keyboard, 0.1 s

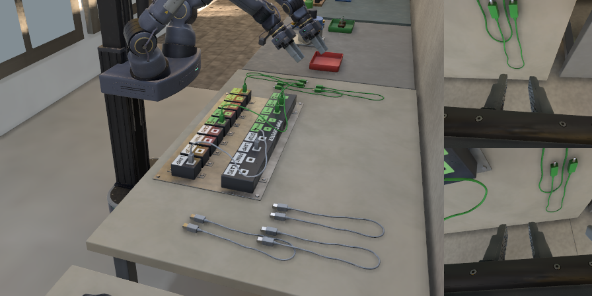R 300 585 1704, 64 70 -34, 46 1 89, 30. L 415 589 1811, 58 75 -32, 47 1 88, 30. Base. Camera 754, 0 50 86, 100 0 0

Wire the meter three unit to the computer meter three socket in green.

B -24 5 -0.1
